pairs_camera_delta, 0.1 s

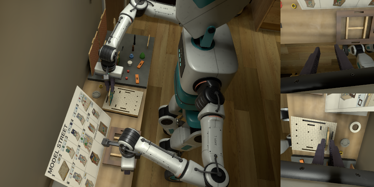R -156 -26 1328, -6 57 82, -98 -20 7, 14. L -53 302 1068, -6 57 82, 3 -82 58, 45. Base. Camera 1207, 6 -57 -82

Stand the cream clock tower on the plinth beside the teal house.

R: position x=+1 y=-27 z=-16 rotation rx=+0.1 ry=+0.0 rz=+0.0 | L: position x=+0 y=+0 z=+0 | base forward=+0 left=+0 turn_left=+0.0
